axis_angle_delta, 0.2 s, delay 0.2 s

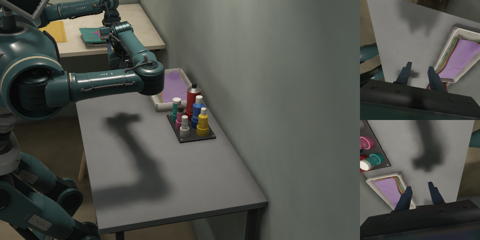R 410 78 162, 14 23 -96, -98 17 -10, 42. L 448 297 161, 3 -27 -96, 98 -18 8, 42. Base. Camera -116 -1473 947, 37 78 -50, 91 -42 2

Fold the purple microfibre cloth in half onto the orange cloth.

done
